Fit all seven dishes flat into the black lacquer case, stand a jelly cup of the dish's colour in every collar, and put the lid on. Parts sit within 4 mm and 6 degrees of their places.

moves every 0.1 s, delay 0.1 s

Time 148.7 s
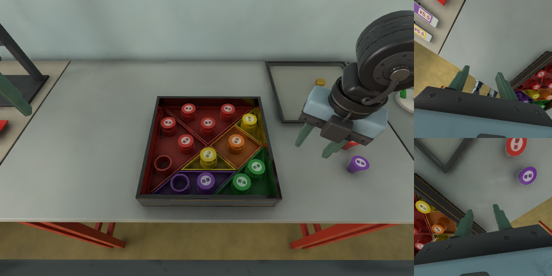C555 R561588308499600501586501449045e629531269 L415563310500600500592500540060e362521255 E500555

R553506493e528508458
R549507493e523508461
R538507495
R525507497
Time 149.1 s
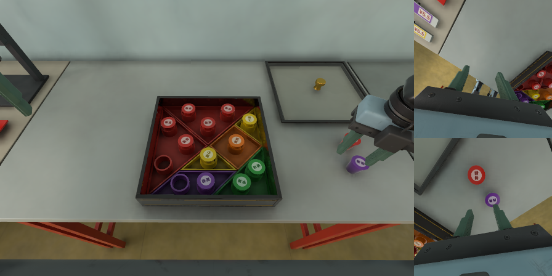C555 R582590305499600501586501449045e639534252 L415563310500600500592500540060e362521255 E500555

R512507499
R504506500
R501505500
R500503500
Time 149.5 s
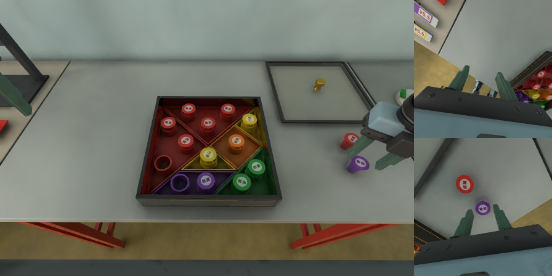C555 R585593304499600501586501449045e640535249 L415563310500600500592500540060e362521255 E500555

hold
hold
R500507500500500500497
R500513500500499500500
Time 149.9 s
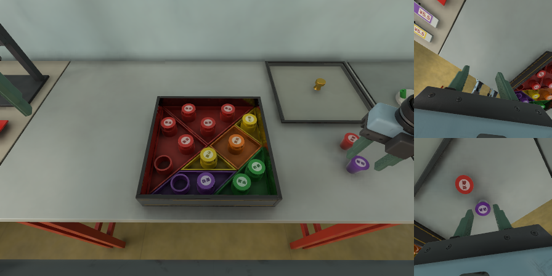C555 R585594304499600501586501449042e640535249 L415563310500600500592500540060e362521255 E500555

R500511500500499500497
hold
R500500500500500500497
hold
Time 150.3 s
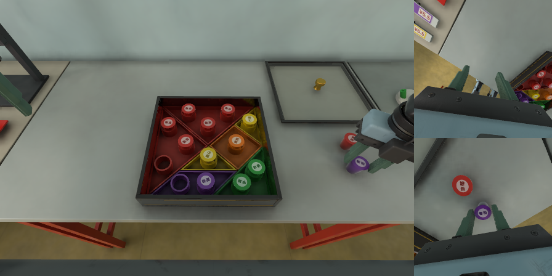C555 R585597304499600501587501450036e640536250 L415563310500600500592500540060e362521255 E500555

R500500500500500500497
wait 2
R499499499
R494493499
R487486499
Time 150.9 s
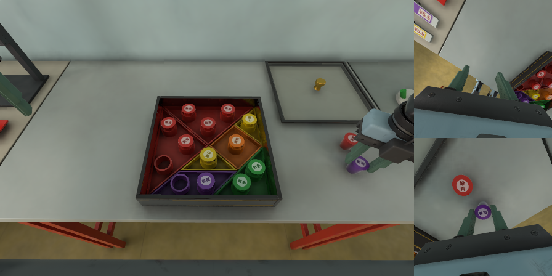C555 R585597304499600500587501450035e640536250 L415563310500600500592500540060e362521255 E500555

R472482497
R458480496e485488530
R449481495e479485537
R447484494e473484539
